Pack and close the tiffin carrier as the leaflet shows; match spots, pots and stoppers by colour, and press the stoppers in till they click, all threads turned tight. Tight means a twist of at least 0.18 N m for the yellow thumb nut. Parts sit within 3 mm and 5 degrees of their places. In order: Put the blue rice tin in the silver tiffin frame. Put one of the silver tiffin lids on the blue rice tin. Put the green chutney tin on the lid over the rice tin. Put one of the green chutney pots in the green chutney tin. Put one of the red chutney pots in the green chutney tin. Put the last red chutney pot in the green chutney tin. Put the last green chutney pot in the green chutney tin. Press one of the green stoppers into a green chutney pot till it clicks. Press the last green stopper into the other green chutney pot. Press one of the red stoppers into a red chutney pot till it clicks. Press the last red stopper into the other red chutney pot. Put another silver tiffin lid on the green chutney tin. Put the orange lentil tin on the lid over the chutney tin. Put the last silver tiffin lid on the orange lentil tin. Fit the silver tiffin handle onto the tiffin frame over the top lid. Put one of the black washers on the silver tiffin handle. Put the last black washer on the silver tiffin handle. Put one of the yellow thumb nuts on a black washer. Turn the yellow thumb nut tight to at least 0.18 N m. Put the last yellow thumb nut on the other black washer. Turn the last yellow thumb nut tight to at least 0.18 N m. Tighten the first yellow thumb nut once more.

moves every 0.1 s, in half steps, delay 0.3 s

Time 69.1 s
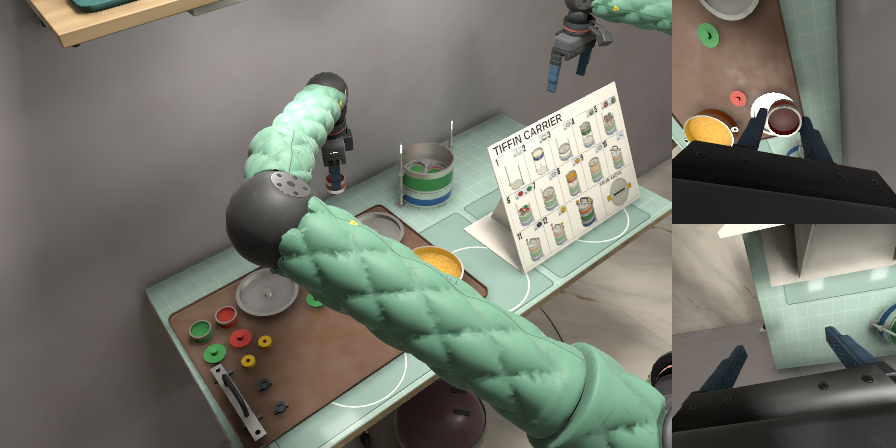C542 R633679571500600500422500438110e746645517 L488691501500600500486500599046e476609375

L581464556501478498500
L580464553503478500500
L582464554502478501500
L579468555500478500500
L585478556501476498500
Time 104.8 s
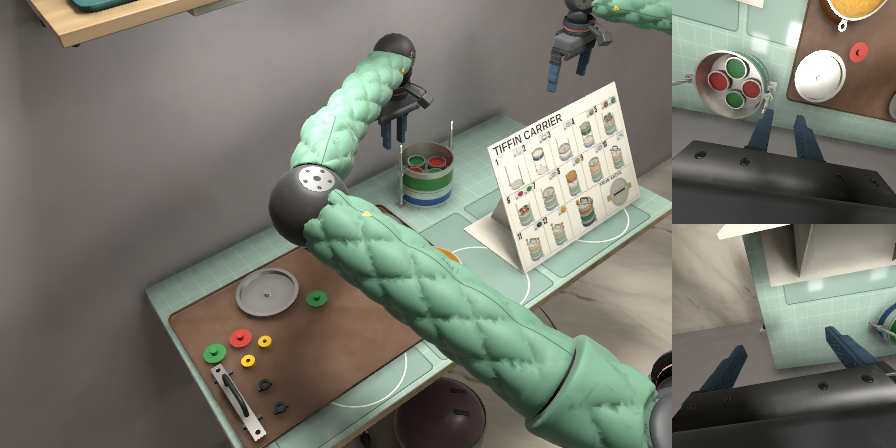C542 R633679571500600500422500438110e746644517 L521684522499600500418500443030e484626400

L443536412e457526430
L442536409e459528426
L442536409e464526427
L441536411e466528424
L443534412e469530426
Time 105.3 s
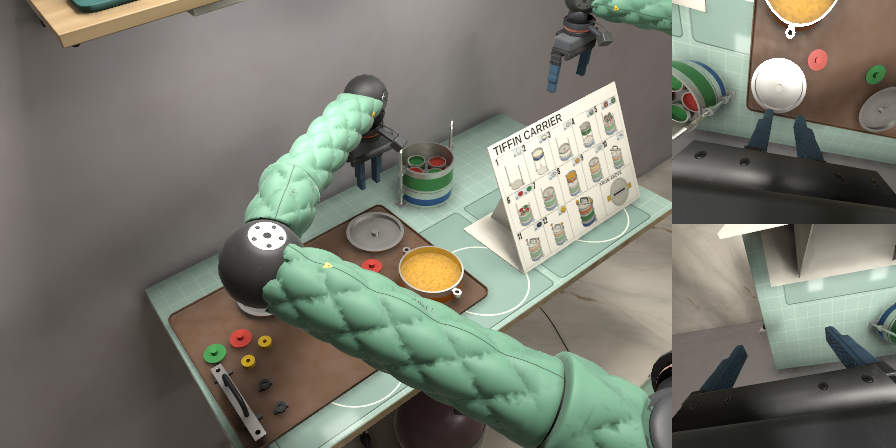C542 R633679571500600500422500438110e746644517 L504694496499600500418500443030e469630376

L441538411e472534423
L443536412e476532424
L443538412e480530422
L444536413e483530421
L449540421e488530432
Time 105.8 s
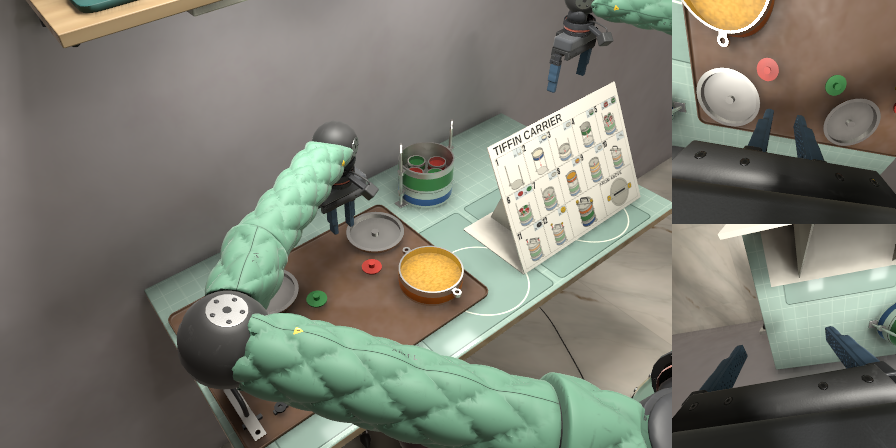C542 R633679571500600500422500438110e746644517 L488705472499600500418500443030e459636351

L456550434500500500500e491528447
L471550455
L488536479
L496524492
L500510497
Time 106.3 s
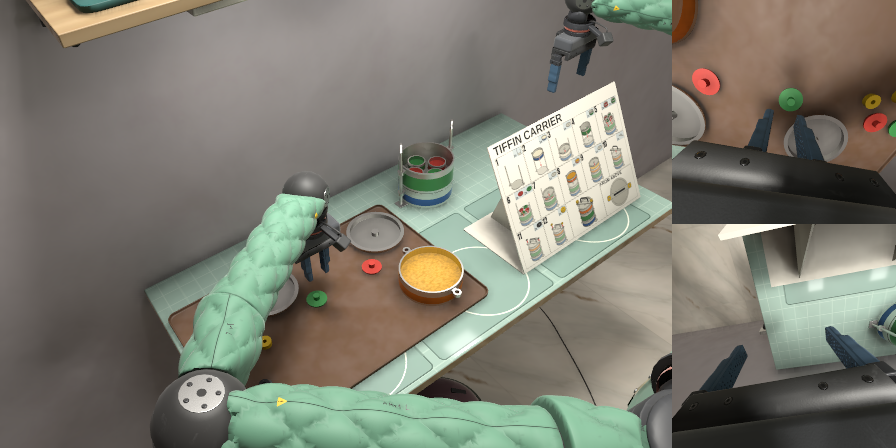C542 R633679571500600500422500438110e746645517 L474718451500600500418500443030e455643328

hold
hold
hold
L500514497
L498532496
L498538496
